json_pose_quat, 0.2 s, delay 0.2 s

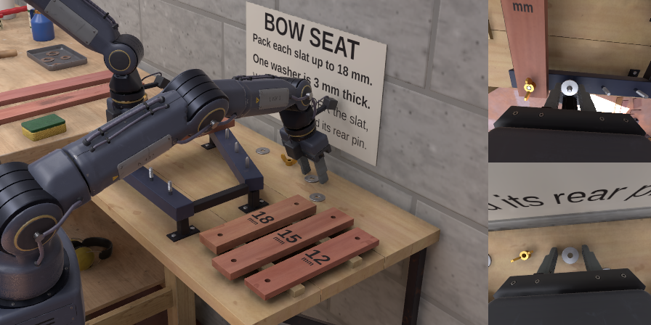R 749 -84 15, 34 2 -94, 5 -100 0, 48. L 378 71 99, 0 0 -100, 5 -100 0, 32. Base. Camera -152 -1135 735, 50 74 -45, 83 -56 -1
{"right": {"position": [0.749, -0.084, 0.015], "rotation": [0.003, -0.984, -0.026, -0.174], "gripper": 0.048}, "left": {"position": [0.378, 0.071, 0.099], "rotation": [0.000, -1.000, -0.025, 0.001], "gripper": 0.032}, "base": [0.000, 0.000, 0.000]}

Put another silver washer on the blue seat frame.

{"right": {"position": [0.749, -0.084, 0.014]}, "left": {"position": [0.378, 0.071, 0.084], "rotation": [0.000, -1.000, -0.025, 0.000], "gripper": 0.030}}
